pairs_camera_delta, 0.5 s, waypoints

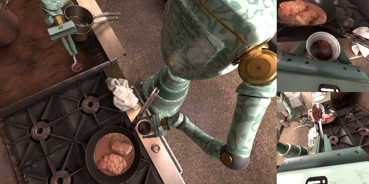R -296 -181 772, 36 90 25, -91 39 -11, 10. L 29 200 946, -84 26 48, -16 -96 24, 87. Camera 1907, 1 -25 -97

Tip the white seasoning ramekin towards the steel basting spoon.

R: position x=+0 y=+0 z=+0 rotation rx=-0.1 ry=+0.1 rz=+0.0 grip=-10 | L: position x=+0 y=+0 z=+1 grip=+23
